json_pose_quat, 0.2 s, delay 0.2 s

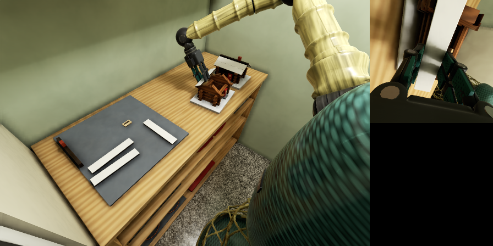R 602 -525 128, -53 -3 -85, -85 5 53, 35. Base. Camera 285 261 639, 33 -61 -73, -87 -50 3
{"arm": {"position": [0.602, -0.525, 0.128], "rotation": [0.211, 0.665, -0.693, -0.182], "gripper": 0.035}, "base": [0.000, 0.000, 0.000]}

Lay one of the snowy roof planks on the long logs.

{"arm": {"position": [0.597, -0.522, 0.118], "rotation": [0.211, 0.668, -0.690, -0.181], "gripper": 0.027}}
